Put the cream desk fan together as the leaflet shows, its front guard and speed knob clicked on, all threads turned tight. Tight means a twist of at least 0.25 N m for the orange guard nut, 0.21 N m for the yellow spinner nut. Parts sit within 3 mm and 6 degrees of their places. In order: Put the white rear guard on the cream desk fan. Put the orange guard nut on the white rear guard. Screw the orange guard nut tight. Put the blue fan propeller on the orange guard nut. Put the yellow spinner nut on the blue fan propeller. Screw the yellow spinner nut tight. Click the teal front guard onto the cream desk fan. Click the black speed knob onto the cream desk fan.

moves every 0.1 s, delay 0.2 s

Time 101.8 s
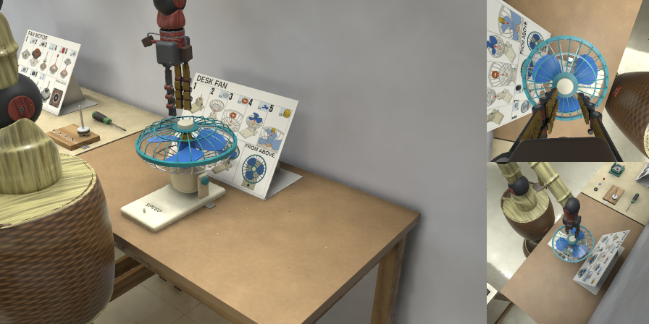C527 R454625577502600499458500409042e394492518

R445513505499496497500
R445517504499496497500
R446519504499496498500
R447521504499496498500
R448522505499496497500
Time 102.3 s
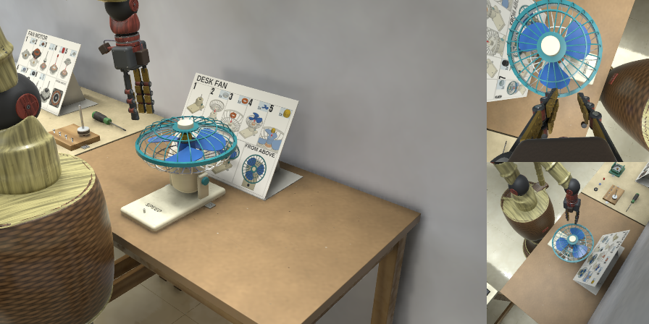C527 R426632580509600496464500407042e385492514

R447523504499496497500
R447523504499496497500
R448524504500496497500
R448526504500496498500
R449528504500496498500
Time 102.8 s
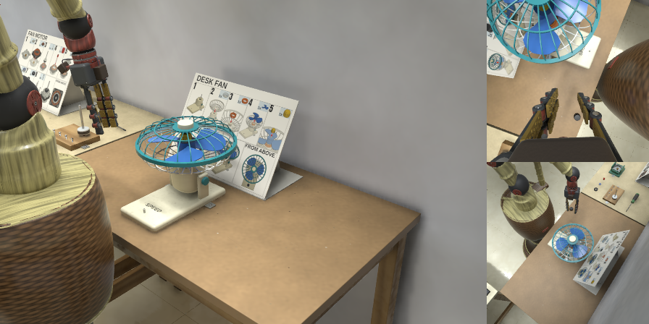C527 R397645583518598494471500404042e381495520

R450529504499496498500
R452531504499496498500
R454534504500496498500
R458537503500497498500
R464539501500497499500
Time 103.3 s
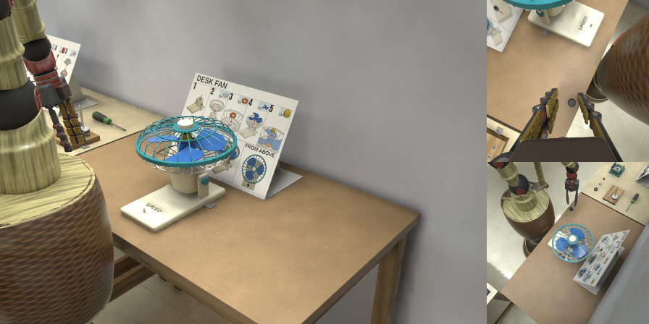C527 R375660585524597494477500403042e371503536

R476537501500498500500
R487533500500498500500
R496523499
R499515498
hold
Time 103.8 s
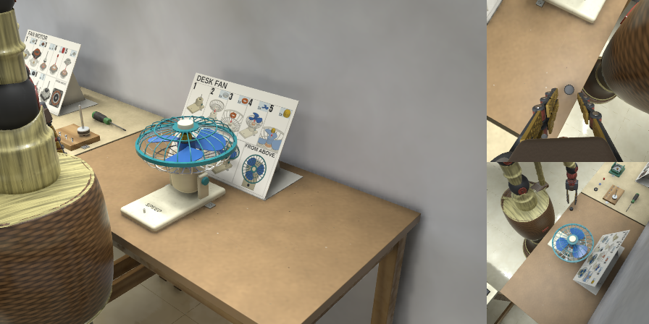C527 R364677586528596494481499402042e361515550

R500501498
R500499499501500500500
hold
hold
hold
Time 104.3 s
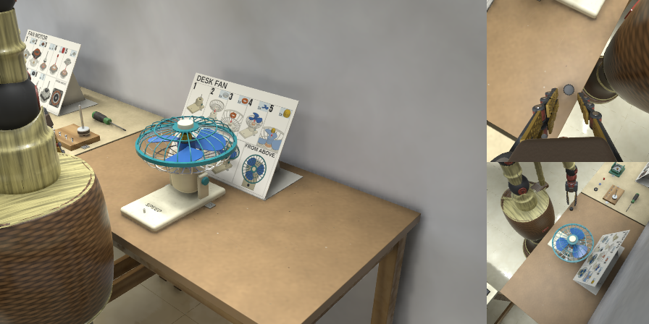C527 R364679586527596495481500402042e361516551

hold
R505506497
R509513495
R510520495
R507521497500500500474
R504518497
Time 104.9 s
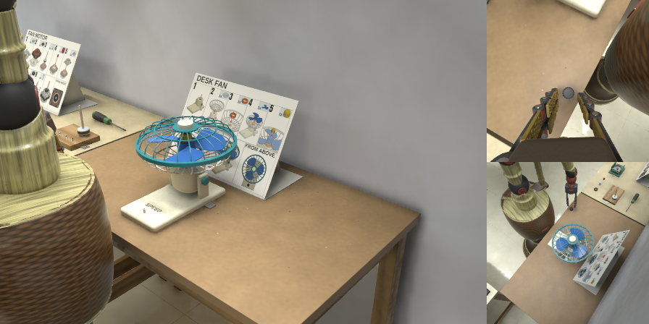C527 R367684585527596495481500402042e361519554

R501511498
R499504499
R500501498501500500500
hold
R500498499
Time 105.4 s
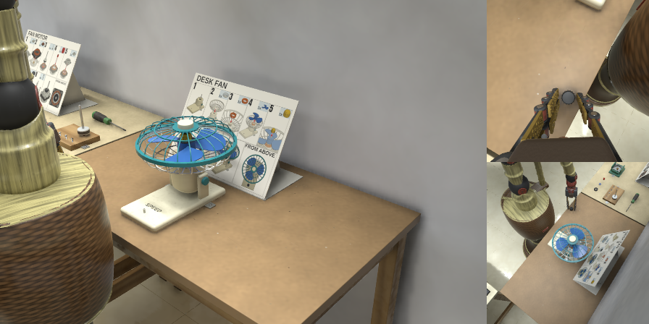C527 R368690584527596495481500402029e360524557

hold
hold
hold
hold
R497488499500499500500
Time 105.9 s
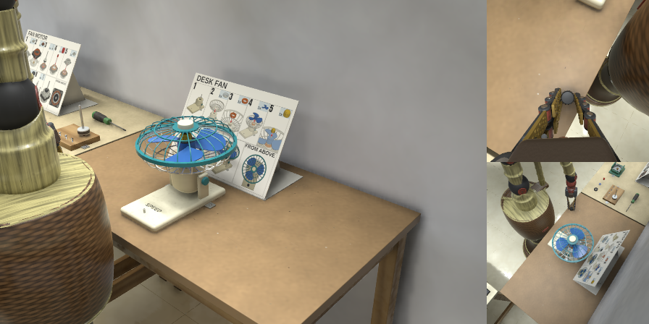C527 R368690584527596495481500402028e360524557

R495476499500497500500
R497460496500492500500
R504452491500488500500
R516449485500485500500
R528454480499484499500
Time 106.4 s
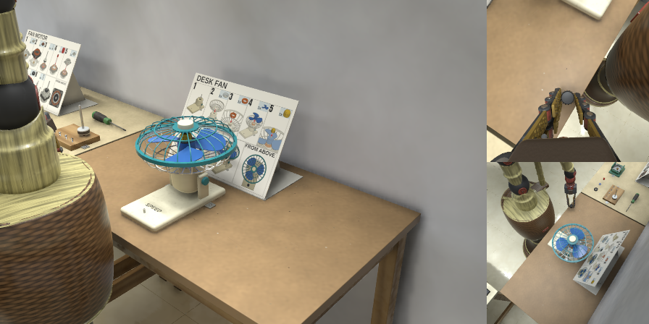C527 R367676583527596498491501400027e363513546

R537462476499482499500
R541469474499480499500
R544475473499480498500
R545479473499480498500
R545483473499480498500
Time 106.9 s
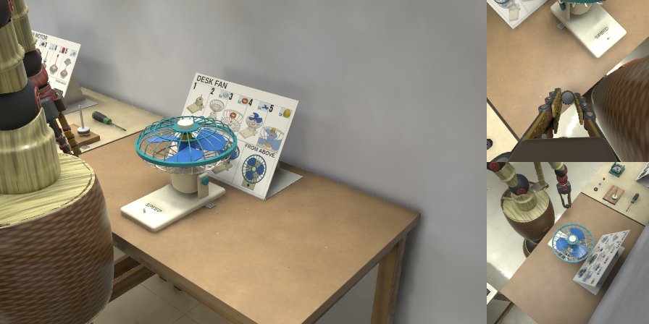C527 R385658572525596507524501403027e376499519

R545486473499480498500e506494455
R542489474499482498500e499499458
R539491476499483498500
R534493479500485498500e493498482
R528496483499489498500e494500490
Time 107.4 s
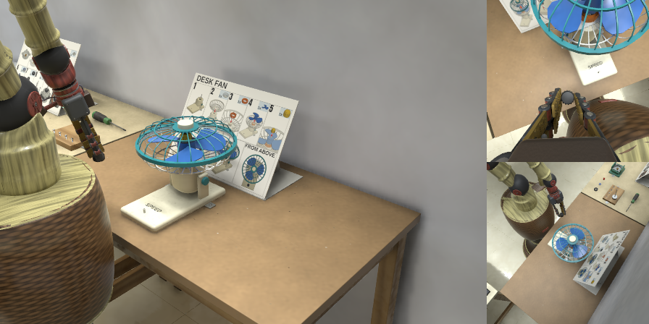C527 R407652560522596515555501416027e379494500

R523497486499492498500
R521498487499492498500e497500499
R520499486500492499500e496503497
R519500487500492499500e497504498
R516501489500494499500e502502504
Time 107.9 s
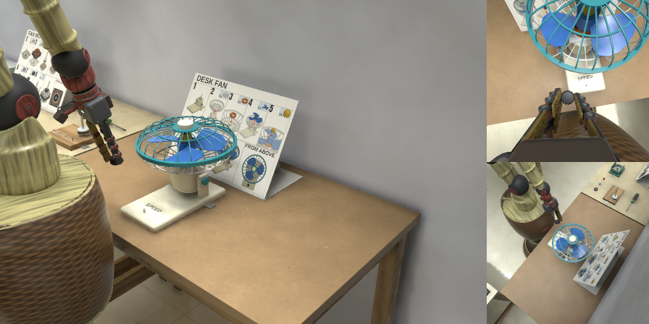C527 R418652553520596518568500427027e377493500

R514503491499495499500e504504505
R514503491500495500500e502505503
R514504490500495500500
R515504489500495499500
R514504490500495499500
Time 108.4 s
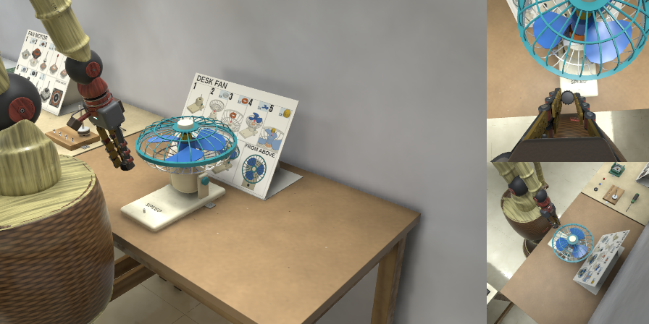C527 R426654549518596520575500434027e378495501

R513507490500495499500
R516519490500492499500
R517531489500490499500
R512535491500491499500
R506530495499494499500
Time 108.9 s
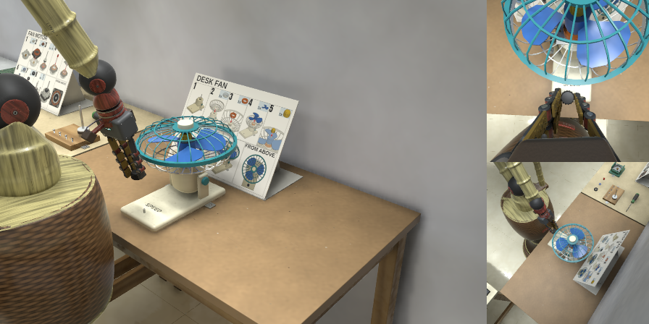C527 R434664544515596523584500445027e374509499

R501521497
R500513498
R499507499
R499504499501500500500
R499502499
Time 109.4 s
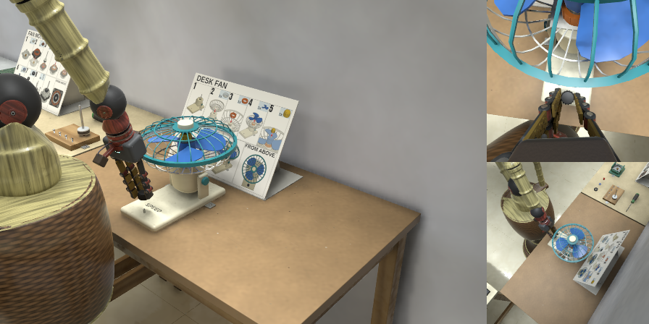C527 R435673544515596523585499448027e377518502

hold
hold
hold
hold
hold
hold
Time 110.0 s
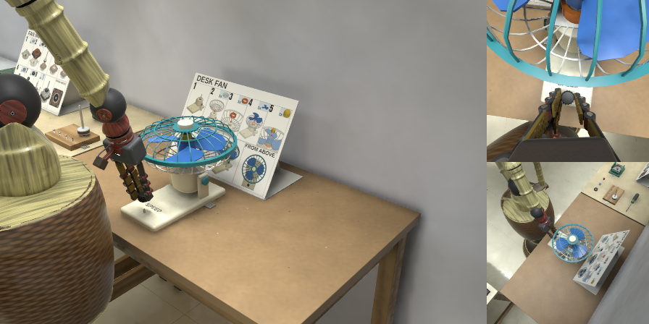C527 R435674544515596523585499448027e376519501

hold
R499507499
R498514500
R497515500e507510503
R499510499e506506503
R500506498501495500500
R500504498500492500500e501507501
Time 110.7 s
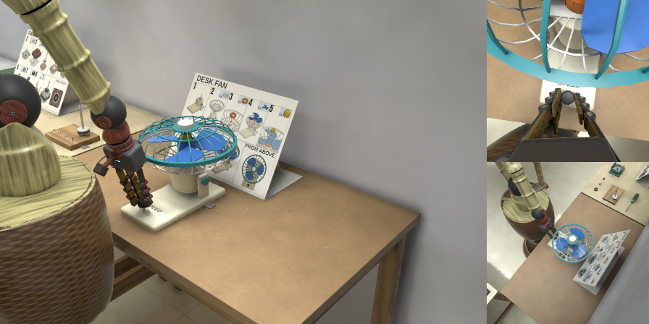C527 R434680544515596523585499448027e379522503

R500503499500498499500e506501504
R499504499500506500500e511497506
R500502499500507500500e505499503
R500500499e502499501
Re501500500
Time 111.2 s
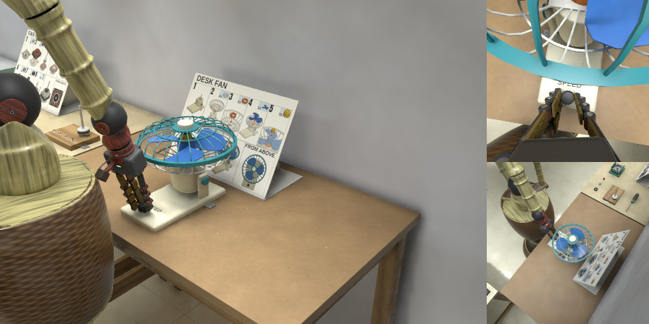C527 R434682544515596523585499448027e381524504

hold
hold
R500499499501496500500e500502500
R500501499500493500500
hold
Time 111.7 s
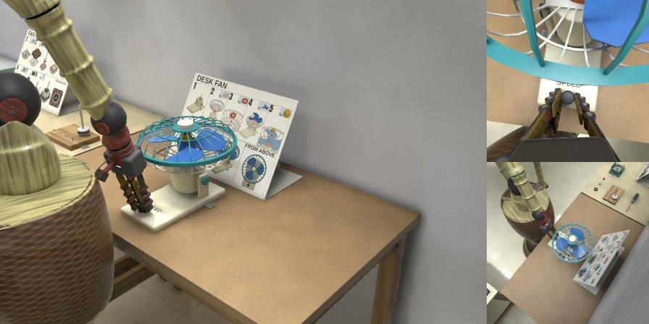C527 R434683544515596523586499449027e381524504

R500499499500498499500
hold
hold
R500501499
R500505499e505504503
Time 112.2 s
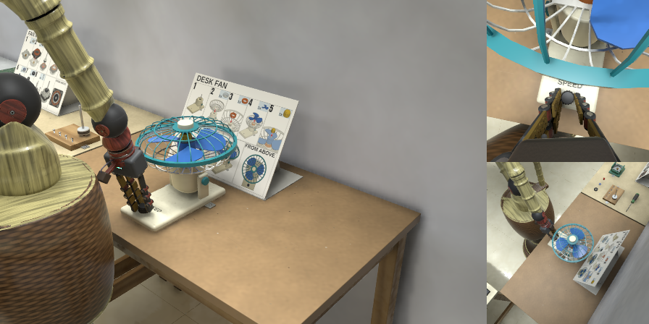C527 R434683544514596524588499453027e381525504

R500507499e507504503
R500507499
R500506499
hold
hold
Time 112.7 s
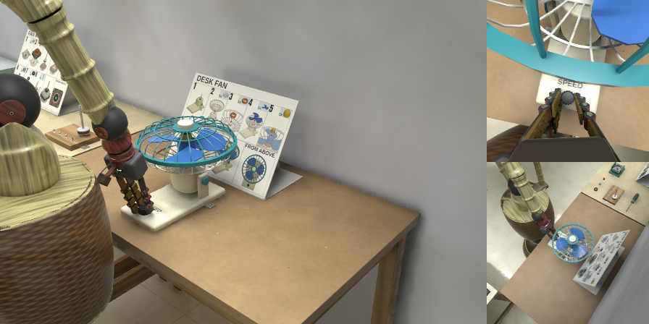C527 R434685544514596525588499453027e382526504

R500503499
R500500499
R500497499
R500496499
R500495499
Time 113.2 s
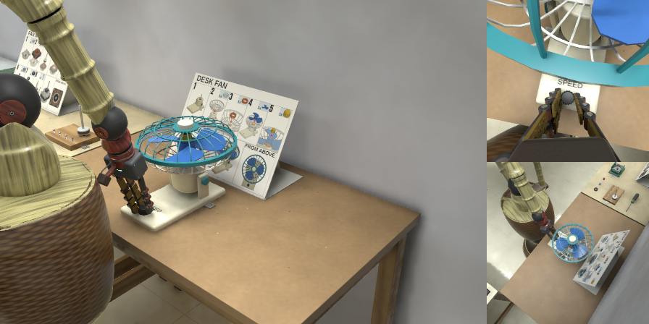C527 R434685544514596524588499453027e382525505

hold
hold
R500495499501500500514
hold
hold
hold
